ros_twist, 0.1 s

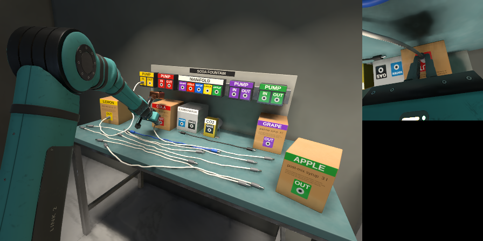R 963 139 835, 77 -13 -63, 17 99 0, 13. Base. Camera 8 -289 1198, 91 27 -31, 30 -95 6

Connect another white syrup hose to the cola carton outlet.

twist: {linear: {x: 0.034, y: -0.011, z: -0.005}, angular: {x: -0.04, y: -0.10, z: 0.00}}
gripper: {position: 0.000}
cmd_vel: {linear: {x: 0.000, y: 0.000}, angular: {z: 0.00}}
